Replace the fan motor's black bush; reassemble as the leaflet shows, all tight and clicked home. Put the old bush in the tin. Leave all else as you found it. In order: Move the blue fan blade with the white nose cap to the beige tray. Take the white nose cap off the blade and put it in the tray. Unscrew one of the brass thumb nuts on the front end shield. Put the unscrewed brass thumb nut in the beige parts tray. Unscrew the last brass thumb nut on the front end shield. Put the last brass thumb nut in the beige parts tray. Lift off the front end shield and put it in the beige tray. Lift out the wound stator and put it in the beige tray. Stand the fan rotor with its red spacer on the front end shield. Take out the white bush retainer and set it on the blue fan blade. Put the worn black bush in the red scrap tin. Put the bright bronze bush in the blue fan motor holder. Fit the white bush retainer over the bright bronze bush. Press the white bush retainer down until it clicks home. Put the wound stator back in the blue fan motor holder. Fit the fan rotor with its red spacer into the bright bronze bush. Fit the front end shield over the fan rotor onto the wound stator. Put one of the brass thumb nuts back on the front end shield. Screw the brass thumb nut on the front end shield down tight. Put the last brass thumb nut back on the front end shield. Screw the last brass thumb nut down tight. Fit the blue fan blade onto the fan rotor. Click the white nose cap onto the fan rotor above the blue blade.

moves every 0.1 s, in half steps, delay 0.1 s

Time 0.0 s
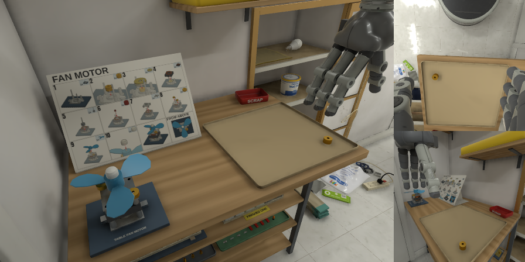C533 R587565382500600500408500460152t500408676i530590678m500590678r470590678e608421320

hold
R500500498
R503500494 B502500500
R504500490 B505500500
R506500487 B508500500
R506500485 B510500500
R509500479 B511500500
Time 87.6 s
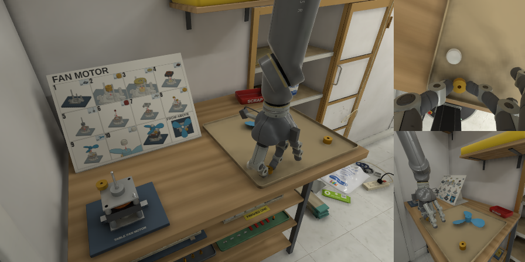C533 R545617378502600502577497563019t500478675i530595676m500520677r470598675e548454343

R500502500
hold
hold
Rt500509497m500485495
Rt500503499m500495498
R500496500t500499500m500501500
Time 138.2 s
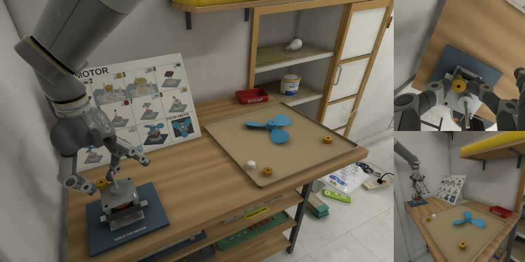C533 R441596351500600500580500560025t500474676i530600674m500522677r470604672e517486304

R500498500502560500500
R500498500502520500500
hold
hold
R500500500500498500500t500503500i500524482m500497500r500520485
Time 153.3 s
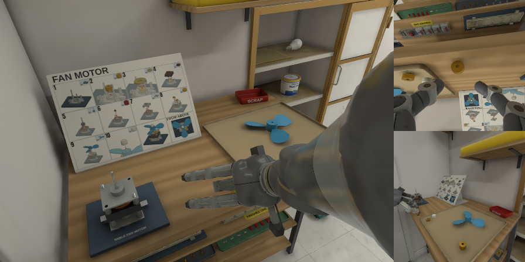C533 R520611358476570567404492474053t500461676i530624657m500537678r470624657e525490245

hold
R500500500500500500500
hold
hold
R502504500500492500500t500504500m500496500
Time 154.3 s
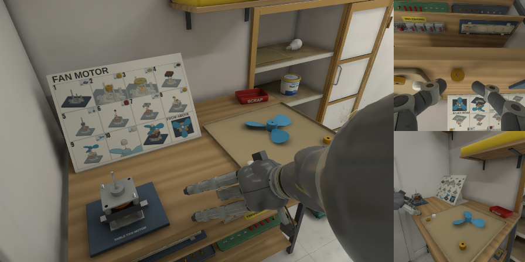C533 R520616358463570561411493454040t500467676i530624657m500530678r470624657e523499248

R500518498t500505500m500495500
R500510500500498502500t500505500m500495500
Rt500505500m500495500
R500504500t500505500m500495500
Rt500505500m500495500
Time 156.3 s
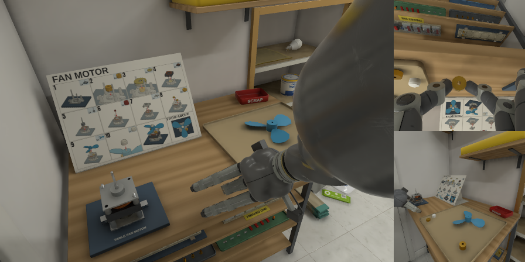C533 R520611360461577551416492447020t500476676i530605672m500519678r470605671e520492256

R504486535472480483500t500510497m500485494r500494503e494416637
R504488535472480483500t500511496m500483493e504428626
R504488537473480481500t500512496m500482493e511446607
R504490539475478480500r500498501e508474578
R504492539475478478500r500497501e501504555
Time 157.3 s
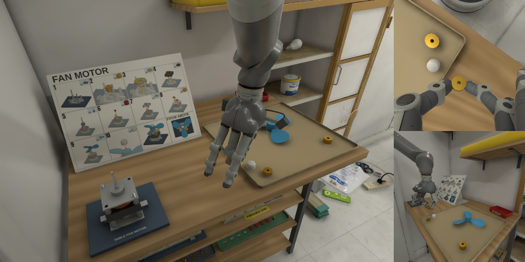C533 R523607382497599489444489418019t500477676i530605672m500519678r470594676e518485306

R504506551478470460500
R503506547480472460500
R503508545484474463500
R501510543487474466500
R501512535491476468500
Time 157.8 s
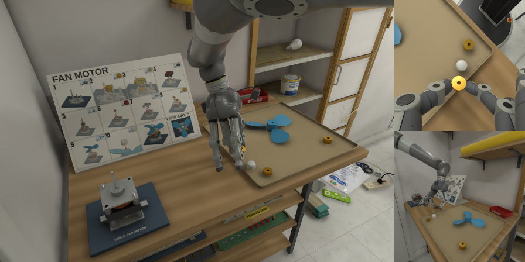C533 R526608395537590476464490407019t500477676i530605672m500519678r470594676e523502326

R499514530493480470500
R500514526494482473500
R500516522496484477500
R499516516497486479500
R500518512497486481500t500508497i500502499m500488496r500499500
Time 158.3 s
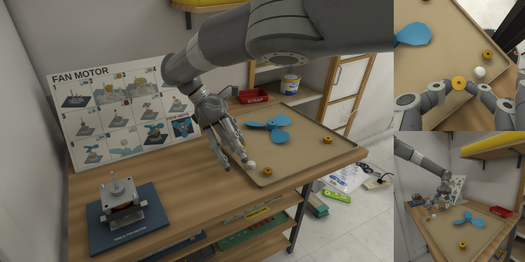C533 R526612401562576480478492403019t500477676i530605672m500519678r470594676e532520339

R499524508496490485500t500509497m500486495
R501524504499494492500t500511496m500485494
R504518503t500512496m500483493r500501500e535538524
R500510498t500510497m500485495
Rt500506498m500491497
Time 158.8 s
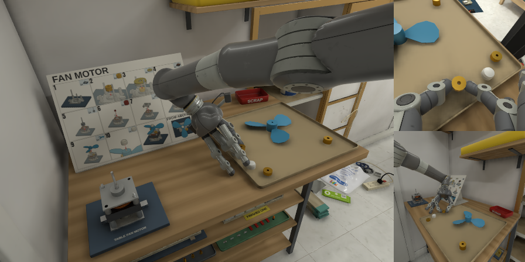C533 R527616403569570483483493402019t500477676i530607671m500519678r470595676e544533349

Rt500508497m500489496
Rt500509497m500487495
Rt500510496m500485494
Rt500508498m500488496
Rt500503499m500496499
Rt500499500m500501500
Rt500498500m500502500
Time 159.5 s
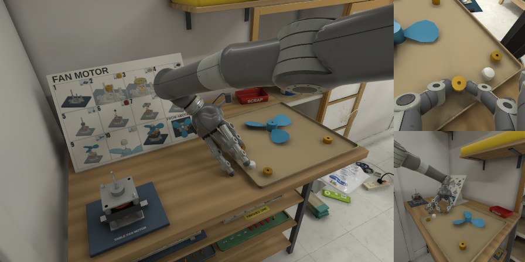C533 R527617403569571482483492402020t500476676i530607671m500520678r470595676e544533349

Rt500496500m500503500
R498500500t500495500m500504500
R498496500t500488500i500508494m500513500r500515492
R498488500t500491500r500517491
R498478500i500509494r500527482
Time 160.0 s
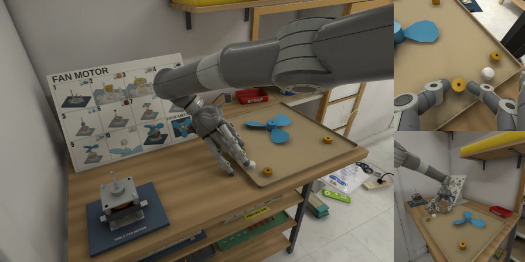C533 R527616403569571482483492402036t500468676i530610669m500528678r470601673e541531347

R498468500i500511492r500517488
R500468500i500510492r500513490
R500474502i500507494
R500484500i500504496
R502494500i500502498r500501499
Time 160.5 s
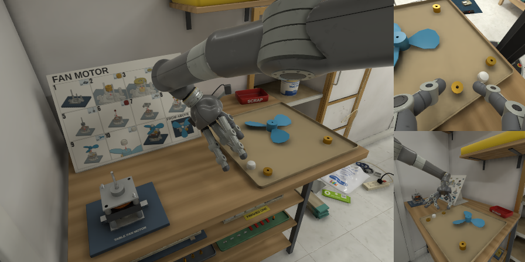C533 R526609403568571483483493402047t500464676i530624658m500534678r470624658e535523342

hold
hold
hold
hold
R496498499
R490496498502504502500
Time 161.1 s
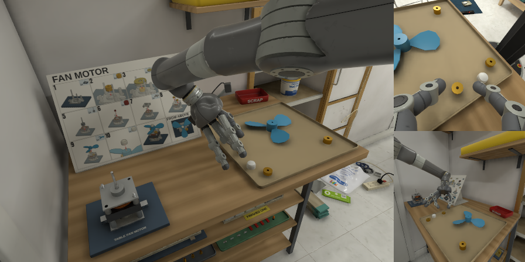C533 R526608403569571483483493402047t500464676i530625657m500534678r470625657e535523342

R486494498503506507500
R480490497504508511500e487468494
R470486495506512513500
R464484494506514515500
R459482493507516519500
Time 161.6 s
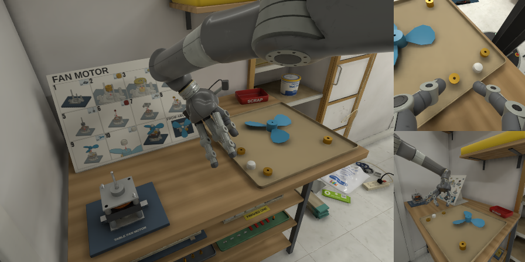C533 R519606402559578480474495404047t500464676i530625657m500534678r470625657e533516341

R451476492509520522500
R447472491508522524500
R441468491510524526500
R436462492510526528500
R433456489509528530500
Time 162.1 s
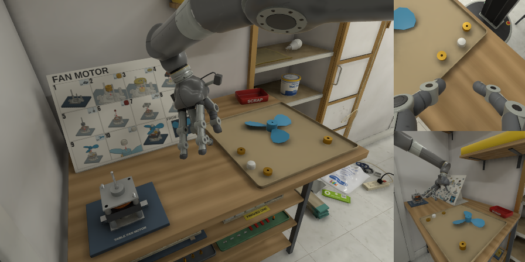C533 R503598399535591477455495411047t500464676i530625657m500534678r470625657e528502336

R429454489509528530500
R427448488509530530500e494426477
R427444488507534532500e498426477
R431438489507534533500e499424471
R433434489507534533500
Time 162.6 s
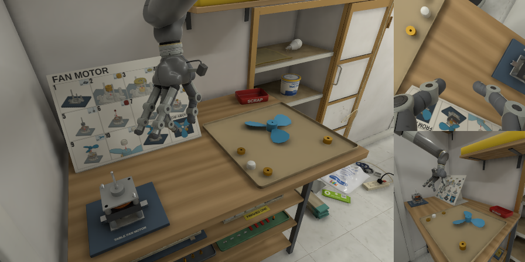C533 R482584396500598480432485428047t500464676i530625657m500534678r470625657e526482328

R435430488505536531500
R441428487503538531500
R447428488501536531500e516424466
R455428489501536529500e519426469
R461430488500536528500e521430467
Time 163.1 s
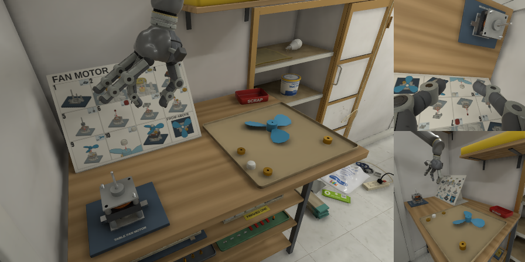C533 R465564393466594490418465455047t500464676i530625657m500534678r470625657e529462318

R470432487498536526500e523434467
R478436486496534524500e525438468
R484440487495532521500e527444470
R490446486495532519500e529446470
R496452485495530517500e531448473
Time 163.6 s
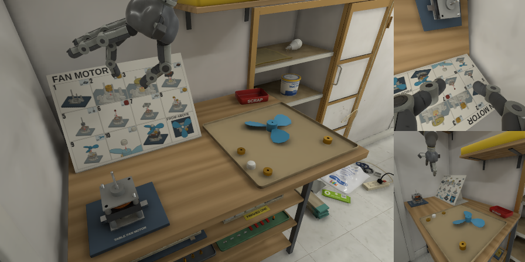C533 R459546390445583501417446484047t500464676i530625657m500534678r470625657e536445309

R500458486494528515500e530454474
R506464487494526513500e530460478
R506470487494522511500e527464480
R508474487494520509500e525468484
R510478489494518509500
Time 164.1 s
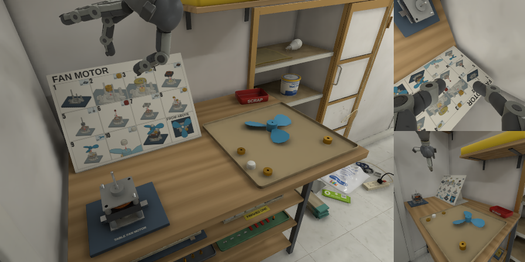C533 R460537387436576511424436507047t500464676i530625657m500534678r470625657e544434304

R510484489495514507500
R509488491495512503500
R507490495497510504500
R505494495498506502500
hold
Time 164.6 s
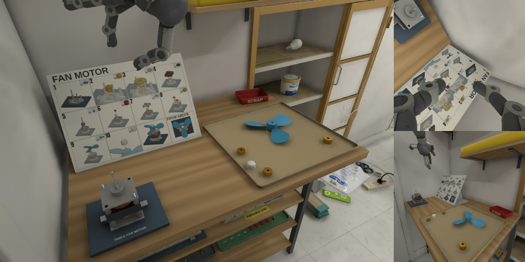C533 R462533384434574516428432518047t500464676i530625657m500534678r470625657e548430300

hold
R500500500500500500500
hold
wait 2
R500500502500502502500
R497502504500504502500
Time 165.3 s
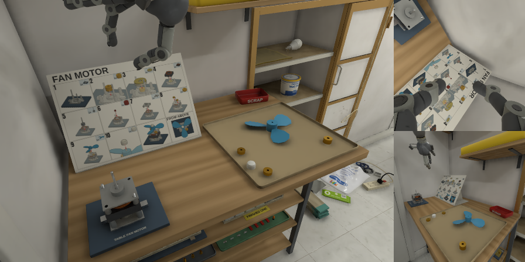C533 R462533385434574516429432518047t500464676i530625657m500534678r470625657e548430300

R495506507500508502500e499502506
R491510509498512502500e497504506
R488512512498516502500e493508503
R486514514498518502500e490510500
R485518518497522504500e488512502
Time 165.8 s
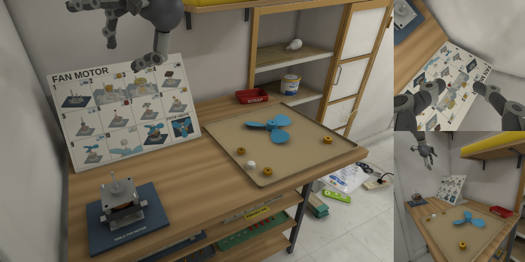C533 R459536388435573523433432528047t500464676i530625657m500534678r470625657e547431301

R485522520497528506500e488512502
R487526520497532506500e486514502
R489530520497534504500e484516501
R491534521495536505500e481520503
R495536519495538505500e481520503
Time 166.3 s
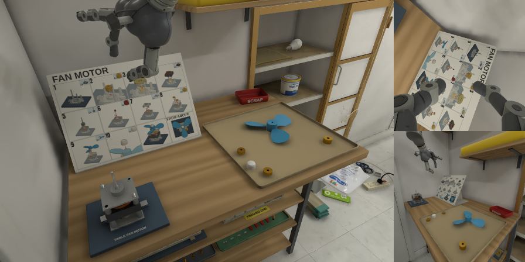C533 R456543393441572537446431547047t500464676i530625657m500534678r470625657e543435302

R501540518495542505500e482522501
R501540516495544507500e480524501
R502538512492546509500e481524503
R504534511492550509500
R509534508490552511500
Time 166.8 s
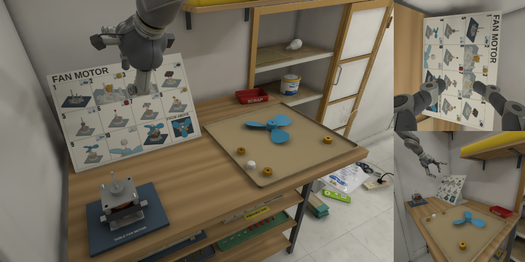C533 R457555399457571556480432571047t500464676i530625657m500534678r470625657e538442304

R508530501488554512500
R503522494486556514500
R498516486483556516500
R496516475479556517500
R497518465473554516500
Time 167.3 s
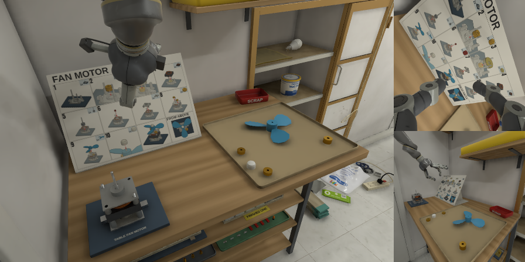C533 R458561396478576561530445578047t500464676i530625657m500534678r470625657e534447307

R497520453470552513500
R497520441468550511500
R493520430466546509500
R492518424465542506500
R490514421465538504500
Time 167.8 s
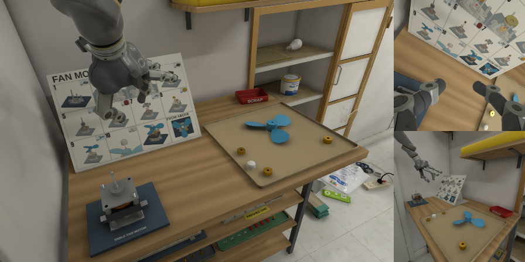C533 R457567378495591542570474566047t500464676i530625657m500534678r470625657e534450311

R488508421465534504500
R486502423465530503500
R485498427467526501500
R486496435471520501500
R489494444475516502500
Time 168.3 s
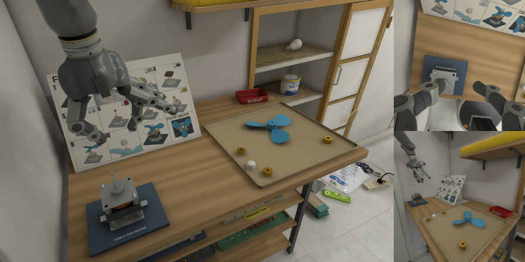C533 R453568357500599514587493549047t500464676i530625657m500534678r470625657e533452315

R489492454478514500500
R492492464484510499500
R494496477490506500500
R498496488494502501500
R500498498
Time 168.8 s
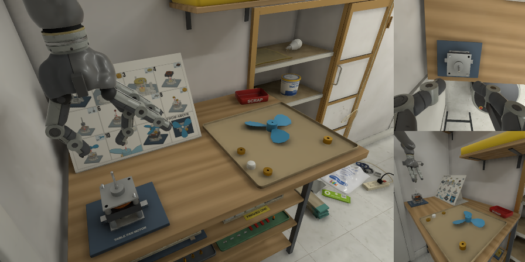C533 R451567347500600501591500541047t500464676i530625657m500534678r470625657e533453316

hold
hold
hold
Rt500498500m500501500r500499500
Rt500488503i500494505m500511503r500494505
Rt500469506i500482513m500530505r500483513
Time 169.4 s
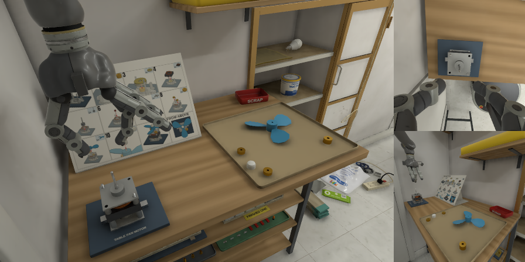C533 R451567347500600500591500542051t500462677i530624658m500536679r470623658e533453316

Rt500457503i500472518m500541502r500473518
Rt500454498i500472517m500541498r500472517
Rt500467494i500481510r500480510
Rm500518496
Rt500491496
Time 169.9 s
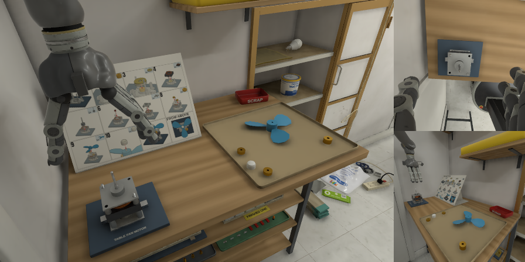C533 R451567347500600500591500542148t500413678i530593677m500583680r470593677e533453316

Rt500496498
R502502500t500504499i500493500m500495499r500494500
R502510500t500511500i500487500m500489500r500488500
R500520500t500512500i500488500m500489500r500488500
R500536500t500510500i500489500m500489500r500489500
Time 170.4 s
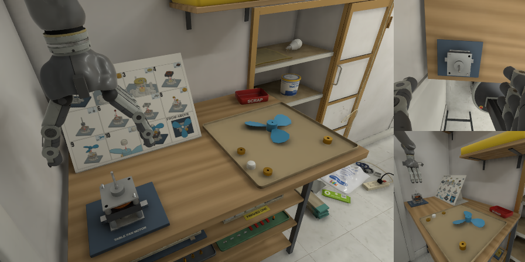C533 R451569347500600500591500542139t500417676i530579678m500580679r470580678e533454317

R500546498498502500500t500508500i500490500m500490500r500490500
R502546498t500506500i500496500m500497500r500496500
R502536500t500506500i500496500m500497500r500496500
R502524500t500496500i500499500m500500499r500499500
R500514500t500495499i500499500m500501499r500500499
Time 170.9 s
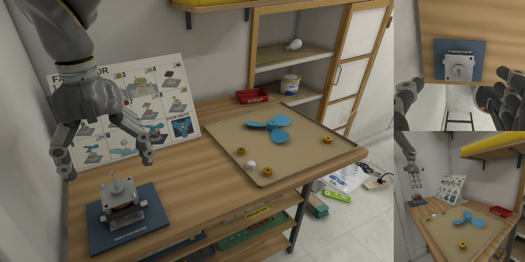C533 R451580347500600499591500541123t500426677i530571678m500572679r470571678e530459318

Rt500502499i500498500m500498500r500498500
Rt500506499
Rt500506500i500498500m500497500
Rt500501500m500499500
R500502500t500503500i500495500m500496500r500495500
R500510500m500495500
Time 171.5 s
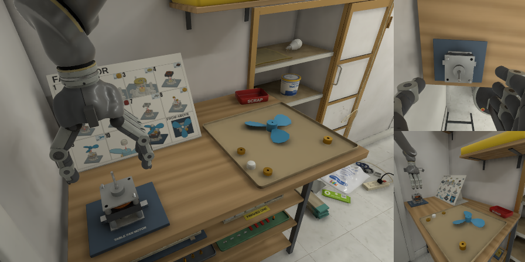C533 R451580347500600499591500541119t500427676i530569678m500570678r470570678e530460318

R500520500t500504500i500495500r500495500
R500532502t500504500i500495500m500495500r500495500
R500542502i500495500m500495500r500495500
R500550500t500503500i500495500m500495500r500495500
R500550500t500504500i500495500m500495500r500495500
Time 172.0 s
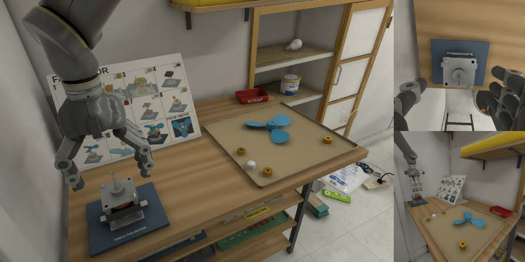C533 R451589347500600499591500541107t500432676i530562678m500562678r470562678e527466319

R500548500t500504500i500495500m500495500r500495500
R500542500t500505500i500495500m500495500r500495500
R500532500t500505500i500495500m500495500r500495500
R502518500t500505500i500495500m500495500r500495500
R502508500t500505500i500495500m500495500r500495500
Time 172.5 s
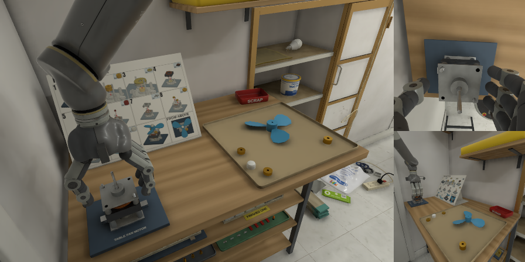C533 R451600347500600499591500541096t500436676i530556678m500556678r470556678e525472320

Rt500505500i500495500m500495500r500495500
Rt500505500i500495500m500495500r500495500
Rt500504500i500495500m500495500r500495500
Rt500504500i500495500m500495500r500495500
Rt500505500i500495500m500495500r500495500
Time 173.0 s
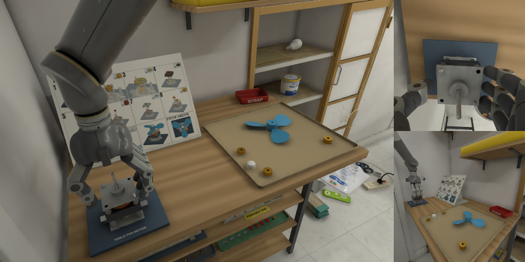C533 R451601347500600499591500541082t500443676i530548678m500549678r470548678e525473320

Rt500505500i500495500m500495500r500495500
Rt500505500i500499500m500495500r500495500
Rt500505500m500501500r500501500
Rt500505500i500501500m500501500r500501500
Ri500497500m500497500r500497500
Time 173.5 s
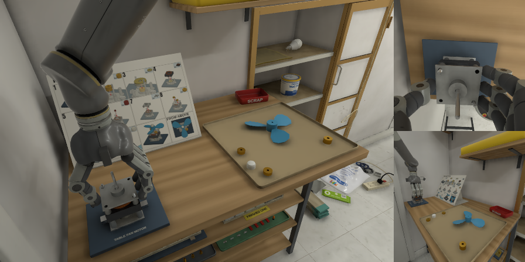C533 R451601347500600499591500541074t500448676i530546678m500546678r470546678e525473320

Rt500509499i500493499m500492499r500492499
Rt500514498i500489499m500489499r500489499
hold
R498496500t500515498i500490499m500490499r500490499
R498492500
R498484500
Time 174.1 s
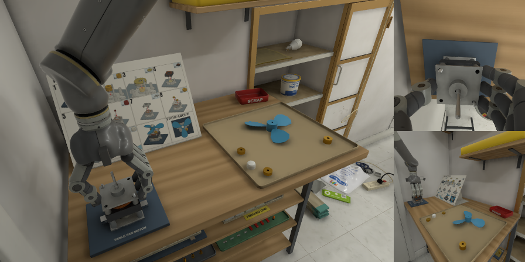C533 R451600347500600499591500541071t500450676i530544678m500544678r470544678e525472320

R498472500
R498458500
R498440500
R498430500
R500432500
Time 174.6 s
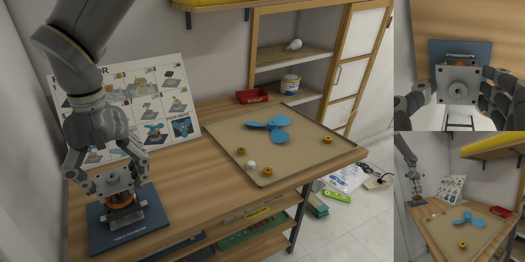C533 R450588347500600500591501541071t500450676i530544678m500544678r470544678e528464318

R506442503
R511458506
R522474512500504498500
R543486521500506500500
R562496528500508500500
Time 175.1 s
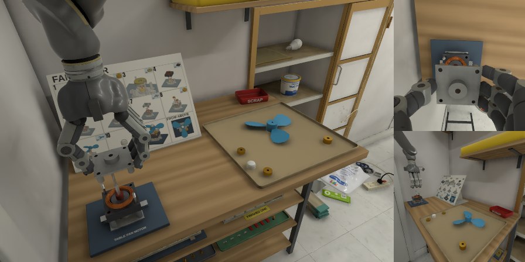C533 R456578350500600500592500539071t500450676i530544678m500544678r470544678e533455318

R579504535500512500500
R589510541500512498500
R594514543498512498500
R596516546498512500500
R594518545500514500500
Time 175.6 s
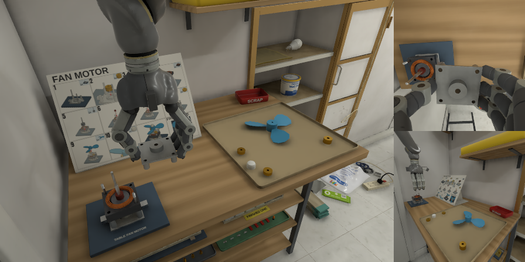C533 R480581361500600499596500528061t500455675i530540678m500539678r470540678e543445324

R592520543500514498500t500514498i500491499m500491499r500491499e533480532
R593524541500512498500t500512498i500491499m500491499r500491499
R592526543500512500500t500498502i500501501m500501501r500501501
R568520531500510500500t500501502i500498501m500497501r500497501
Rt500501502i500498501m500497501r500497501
